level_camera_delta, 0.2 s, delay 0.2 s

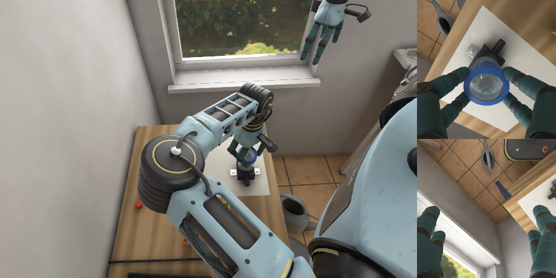R 307 441 671, 0 100 0, -63 0 -78, 112, tips 19 -66 131, 19 66 131, -19 66 131, -19 -66 131. L 91 642 438, 0 100 0, -81 0 -59, 38, tips 19 27 130, 19 -27 130, -19 -28 131, -19 28 130. Base. Camera 1555, -3 79 61, 100 4 0

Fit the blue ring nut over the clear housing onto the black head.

R500500500500500500500 L500507500500500500485t499478493i501536485m501538482r501463484 B500500500
